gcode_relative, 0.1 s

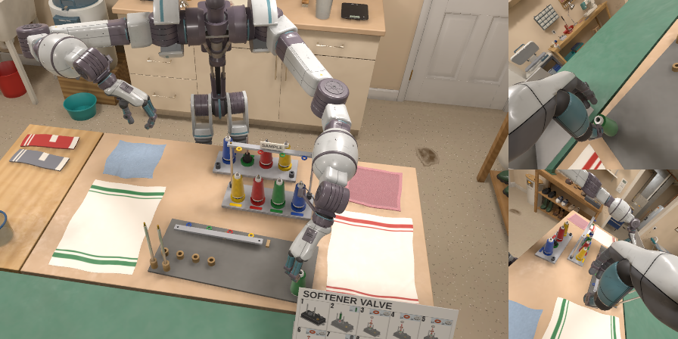R 457 -302 360, -1 2 -100, 37 93 1, 46, tips 22 25 153, 34 91 155, 9 91 155. L 972 186 151, -1 0 -100, -77 64 1, 52, tips 22 -22 153, 33 -94 154, 9 -95 154. Base. Camera 1786 -71 1372, -71 9 -69, 12 99 1

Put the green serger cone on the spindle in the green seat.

T1 G91 G1 X7.0 Y-16.1 Z7.5 A-0.1 B0.0 C-4.2 S46.2
T2 G91 G1 X0.0 Y0.0 Z0.0 A0.0 B0.0 C0.0 S51.4
